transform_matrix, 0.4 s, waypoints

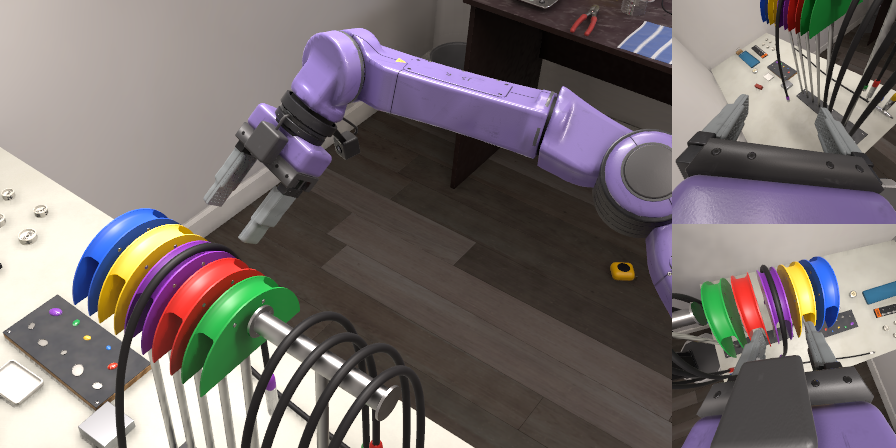R 686 -247 1282, 34 59 -74, 93 -29 20, 58. L 517 90 1198, 73 -52 -45, -68 -59 -42, 94. Camera 205 318 1916, 39 -64 -66, -85 -52 0
right matrix: 0.099 0.934 0.342 0.686 0.755 -0.294 0.585 -0.247 0.648 0.201 -0.735 1.282; gripper: 0.058
left matrix: 0.044 -0.684 0.728 0.517 -0.613 -0.594 -0.521 0.090 0.789 -0.423 -0.445 1.198; gripper: 0.094

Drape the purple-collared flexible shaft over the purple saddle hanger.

right matrix: 0.106 0.934 0.341 0.662 0.754 -0.299 0.585 -0.286 0.648 0.196 -0.736 1.339; gripper: 0.094
left matrix: 0.044 -0.684 0.728 0.516 -0.613 -0.594 -0.521 0.090 0.789 -0.424 -0.445 1.198
